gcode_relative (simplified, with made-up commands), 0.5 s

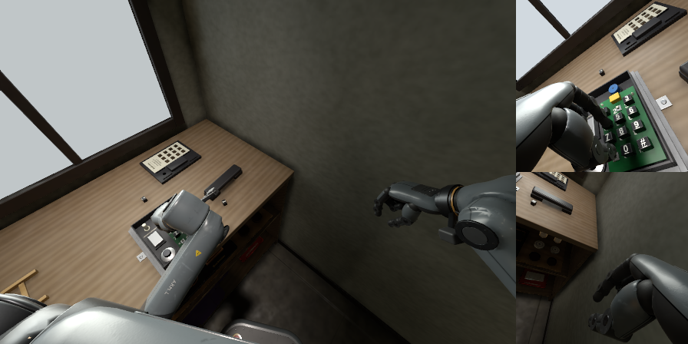R 438 -249 194, 0 0 -100, 82 57 0, 7, tips 17 30 124, 25 63 125, 6 44 75, -13 40 67. L 353 300 86, -1 0 -100, -31 -95 0, 12, tips 17 -27 124, 25 -68 126, 6 -44 74, -13 -40 66. Base. Head 11 48. Camera 127 16 642, 65 13 -75, 20 -98 0

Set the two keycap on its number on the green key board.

T1 G91 G1 X0.4 Y0.2 Z-0.1 A0.0 B0.0 C0.0 S7.6
T2 G91 G1 X67.4 Y-34.7 Z3.0 A-0.1 B3.7 C-39.7 S11.5
T2 M100 (index) 0.1 1.1 -0.2
